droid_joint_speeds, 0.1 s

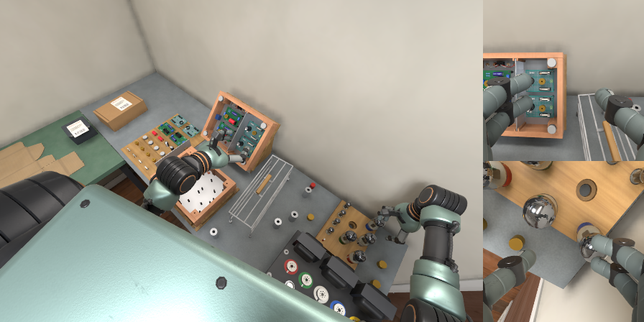R joints 21 14 71 14 -94 -23, 526 -349 955, -1 1 -100, 95 32 -1, 51, tips 0 -35 145, 12 34 147, -12 34 147. L joints -26 16 140 14 -44 85, 472 219 1192, 90 -19 -38, -25 -96 -10, 59, tips 0 39 146, 12 -37 147, -12 -37 147. Torso joints 931. Base. Camera 118 31 1681, 50 24 -83, 43 -90 0

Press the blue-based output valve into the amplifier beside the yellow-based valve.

[0.48, -0.10, -0.82, -0.13, 0.35, 0.11, 0.59, 0.000, 0.000, 0.000, 0.000, 0.000, 0.000, 0.000, 0.000, 0.000, -0.01, 0.01, 0.00, 0.00, 0.00, 0.01, 0.53, 0.000, 0.000, 0.000, 0.000, 0.000, 0.000, 0.000, 0.000, 0.000, 0.000, 0.000, 0.000, 0.00]
